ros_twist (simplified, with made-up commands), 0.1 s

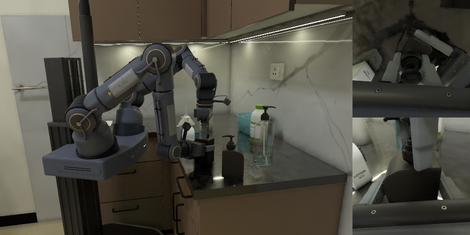R 460 18 68, 44 87 -21, 89 -45 0, 77. L 468 15 115, 0 0 -100, -6 -100 0, 32. Base. Camera 576 -926 411, -23 95 -22, 97 23 -3

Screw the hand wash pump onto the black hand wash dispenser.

right_twist: {linear: {x: 0.000, y: 0.000, z: 0.000}, angular: {x: 0.00, y: 0.00, z: 0.00}}
right_gripper: {position: 0.071}
left_twist: {linear: {x: 0.004, y: -0.002, z: 0.001}, angular: {x: 0.00, y: 0.01, z: -0.41}}
left_gripper: {position: 0.000}
cmd_vel: {linear: {x: 0.000, y: 0.000}, angular: {z: 0.00}}
